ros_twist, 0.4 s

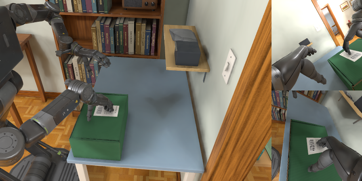R 433 -13 909, -10 -4 -99, 58 81 -9, 89, tips 15 -5 124, 21 99 125, 4 99 125, -13 100 122, -28 99 105. L 397 214 1001, 54 -26 -80, -79 17 -59, 96, tips 15 12 123, 21 -105 124, 4 -106 125, -13 -107 122, -27 -101 104. Base. Camera 653 -725 1623, -5 78 -62, 100 8 1

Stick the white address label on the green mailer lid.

right_twist: {linear: {x: 0.000, y: 0.001, z: -0.006}, angular: {x: 0.00, y: 0.00, z: 0.00}}
right_gripper: {position: 0.090}
right_thumb: {thumb_x: 0.000, thumb_y: 0.000, thumb_z: 0.000}
right_index: {index_x: 0.000, index_y: 0.000, index_z: 0.000}
right_middle: {middle_x: 0.000, middle_y: 0.000, middle_z: 0.000}
right_ring: {ring_x: 0.000, ring_y: 0.000, ring_z: 0.000}
right_little: {little_x: 0.000, little_y: 0.000, little_z: 0.000}
left_twist: {linear: {x: -0.001, y: 0.000, z: 0.000}, angular: {x: 0.00, y: 0.00, z: 0.00}}
left_gripper: {position: 0.096}
left_thumb: {thumb_x: 0.000, thumb_y: 0.000, thumb_z: 0.000}
left_index: {index_x: 0.000, index_y: 0.000, index_z: 0.000}
left_middle: {middle_x: 0.000, middle_y: 0.000, middle_z: 0.000}
left_ring: {ring_x: 0.000, ring_y: 0.000, ring_z: 0.000}
left_little: {little_x: 0.000, little_y: 0.000, little_z: 0.000}
cmd_vel: {linear: {x: 0.000, y: 0.000}, angular: {z: 0.000}}
